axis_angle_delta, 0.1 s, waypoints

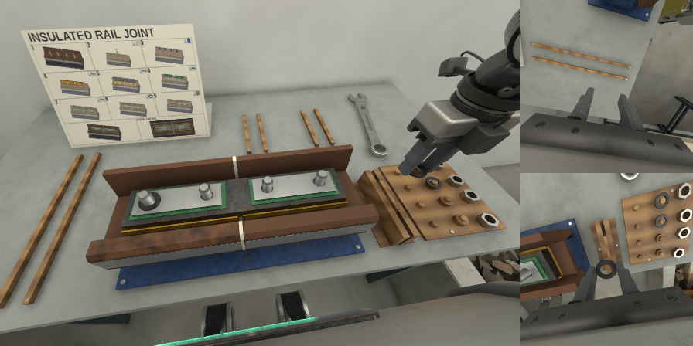R 297 -321 169, 0 0 -100, 0 -100 0, 36. L 301 440 231, -1 0 -100, -100 0 1, 44. Base. Head -8 53. Camera 114 -11 443, 60 -8 -79, -14 -99 0

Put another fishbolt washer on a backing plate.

right position: 0.4 9.4 2.0; rotation: 0.87 -0.08 0.49 0.6; gripper: 2.6
left position: 0.1 -0.1 0.0; rotation: -0.89 0.15 0.43 0.7
base: 0.0 0.0 0.0
head: -0.6 0.0
